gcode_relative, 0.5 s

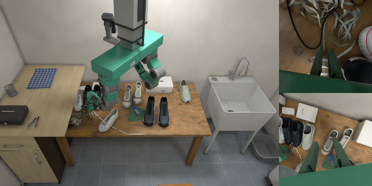R 336 -332 1180, 32 -13 -94, -36 -93 0, 39. L 463 148 777, 16 32 -93, 90 -44 0, 15. Base. Camera -743 977 2363, 41 -61 -68, -81 -58 3

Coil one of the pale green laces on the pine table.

T2 G91 G1 X-0.1 Y1.5 Z-11.9 A0.0 B0.0 C0.5 S14.3
